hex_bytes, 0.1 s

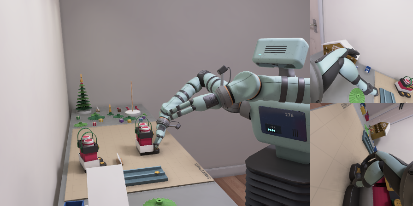R -13 513 1420, -38 92 -9, -11 -15 -98, 15, tips 14 20 90, 15 58 92, 5 37 56. L 70 210 893, -66 46 59, 66 -2 75, 81, tips 13 20 98, 18 -99 98, 3 -99 100. Base. Camera 539, -1 20 98, 100 3 0

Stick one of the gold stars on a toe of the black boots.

800800800800800800CBA8008008008008008008007FC80E800800800800800800000800800800800800800800800800800800800
